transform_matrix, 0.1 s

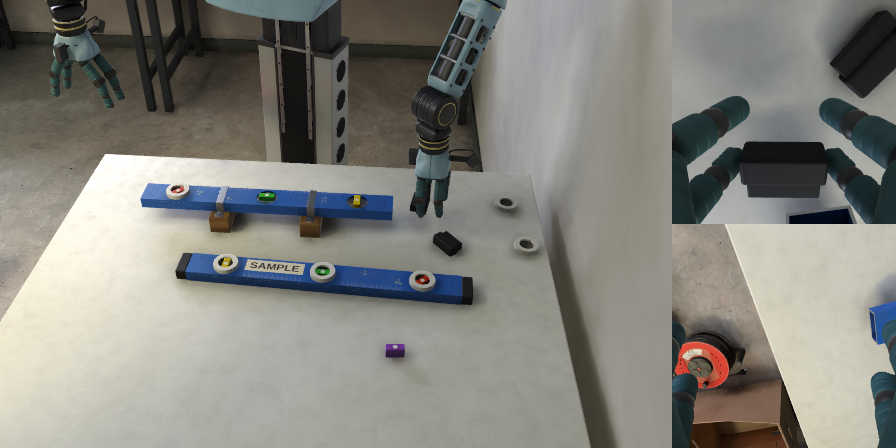R 422 -229 238, 0 0 -100, -6 100 0, 112, tips 19 -66 131, 19 66 131, -19 66 131, -19 -66 131. L 254 480 60, -2 7 -100, 99 15 -1, 40, tips 18 28 131, 19 -28 131, -19 -33 132, -19 33 132. Base. Camera 1365 772 929, -70 -32 -63, -42 91 0
right matrix: -0.998 -0.063 0.003 0.422 -0.063 0.998 -0.002 -0.229 -0.003 -0.002 -1.000 0.238; gripper: 0.112; thumb: 0.019 -0.066 0.131; index: 0.019 0.066 0.131; middle: -0.019 0.066 0.131; ring: -0.019 -0.066 0.131
left matrix: -0.148 0.989 -0.018 0.254 0.986 0.149 0.069 0.480 0.071 -0.007 -0.997 0.060; gripper: 0.040; thumb: 0.018 0.028 0.131; index: 0.019 -0.028 0.131; middle: -0.019 -0.033 0.132; ring: -0.019 0.033 0.132
base: 0.000 0.000 0.000

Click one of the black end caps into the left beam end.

left matrix: -0.323 0.946 -0.027 0.269 0.944 0.324 0.065 0.477 0.070 -0.004 -0.998 0.055; index: 0.019 -0.029 0.131; middle: -0.019 -0.015 0.128; ring: -0.019 0.015 0.128
